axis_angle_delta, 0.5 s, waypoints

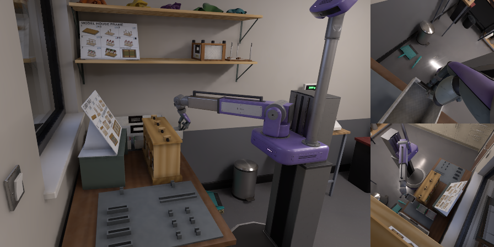R 447 -569 137, 40 1 -92, -92 -3 -40, 0, tips 15 39 122, 23 55 121, 5 55 122, -8 29 68, -16 31 58. Base. Camera 913 1125 757, -27 -91 -31, -96 27 3

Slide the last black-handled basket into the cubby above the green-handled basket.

position: -1.6 9.6 6.0; rotation: -0.01 0.24 0.97 1.8; gripper: 0.0; thumb: 0.2 1.6 -0.7; index: -0.2 -0.8 -0.3; middle: 0.0 -0.7 -0.3; ring: 0.0 0.0 -0.5; little: 0.0 0.0 0.0
base: 0.0 0.0 0.0
